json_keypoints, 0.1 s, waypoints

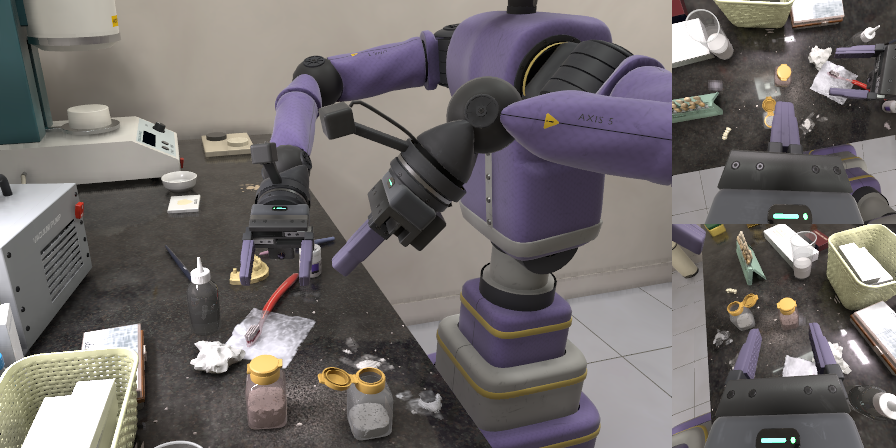R 429 152 123, 26 88 -39, 96 -29 0, 55. L 378 261 186, 64 -16 -76, -24 -97 0, 0. Camera 517 716 429, -25 -88 -40, -96 27 0
{"right": {"points": [397.1, 46.3, 170.1, 392.8, 162.8, 122.9, 464.6, 141.3, 122.7]}, "left": {"points": [301.6, 279.8, 277.0, 375.4, 251.2, 186.2, 380.3, 270.6, 186.3]}}

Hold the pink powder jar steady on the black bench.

{"right": {"points": [396.8, 46.9, 152.5, 392.5, 163.3, 105.3, 464.4, 141.8, 105.3]}, "left": {"points": [301.3, 279.2, 258.8, 375.2, 250.5, 168.2, 380.1, 269.9, 168.3]}}
